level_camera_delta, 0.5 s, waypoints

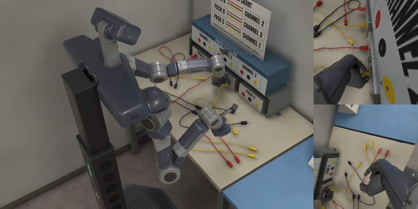R 218 1237 1182, 6 43 90, 47 78 -41, 13, tips 16 27 124, 15 67 125, 7 43 74, -10 40 66, -22 39 59. L 306 1366 1589, 68 73 4, 61 -53 -59, 0, tips 11 -39 123, 15 -61 126, 6 -45 63, -10 -43 56, -22 -41 51. Base. Camera 2266, -4 69 72, 100 6 0

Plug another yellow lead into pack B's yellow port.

R502501501500500500499t501501500i500501500m500500499r500500500l500500499 L495501496501514496500t506480491i505526489m500500500r500500500l500500500 B501500500
